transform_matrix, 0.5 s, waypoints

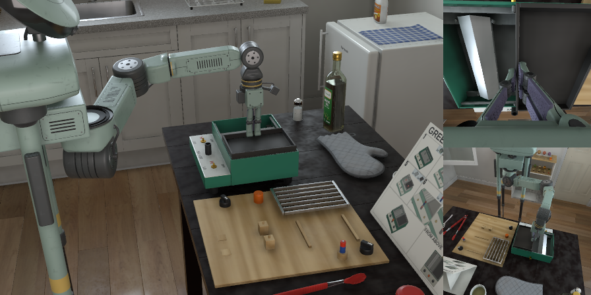R 747 265 137, 0 -3 -100, -11 -99 3, 5. Base. Camera 150 -1312 939, 27 85 -45, 95 -31 -4
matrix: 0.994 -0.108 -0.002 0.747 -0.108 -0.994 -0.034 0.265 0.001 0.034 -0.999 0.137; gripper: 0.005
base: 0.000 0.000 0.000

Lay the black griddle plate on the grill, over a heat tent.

matrix: 0.994 -0.109 0.003 0.747 -0.109 -0.993 -0.041 0.265 0.008 0.040 -0.999 0.130; gripper: 0.015
